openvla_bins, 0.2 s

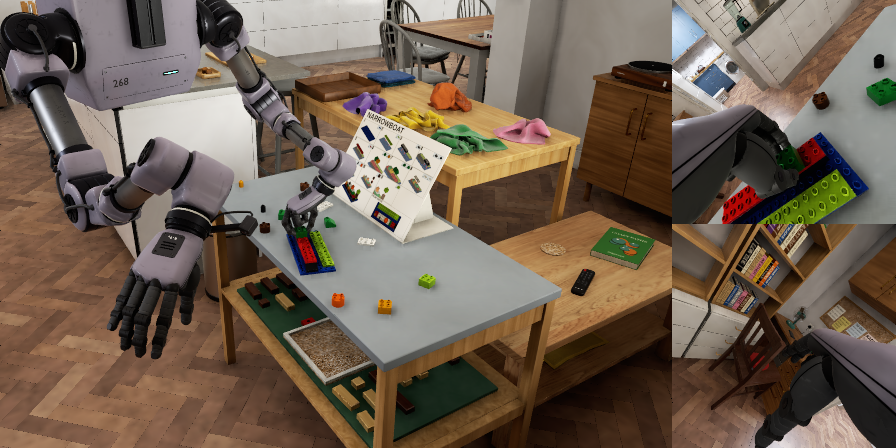R -232 149 856, -17 96 23, -18 19 -96, 96, tips 15 -12 123, 26 105 124, 5 106 125, -16 106 122, -40 102 103. L -99 16 1741, -2 89 46, 98 -7 18, 25, tips 16 -27 124, 22 -67 125, 5 -67 124, -12 -43 55, -28 -40 51. Base. Camera 869, 1 -89 -46

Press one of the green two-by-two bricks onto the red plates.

128 128 128 128 128 128 255 128 128 128 128 128 128 128 128 128 128 128 128 128 128 128 128 124 126 128 128 128 31 126 152 137 129 116 132 128 115 133 128 128 128 128 128 128 128 128 128
